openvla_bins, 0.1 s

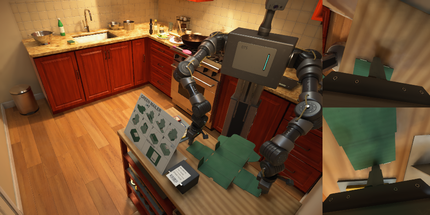R 185 227 1253, -18 80 57, -67 33 -67, 0. L 521 421 996, 15 79 60, -67 53 -52, 0. Base. Camera 924, 3 -81 -58

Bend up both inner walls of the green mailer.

128 126 127 128 128 128 1 128 126 126 128 128 128 0 128 128 128
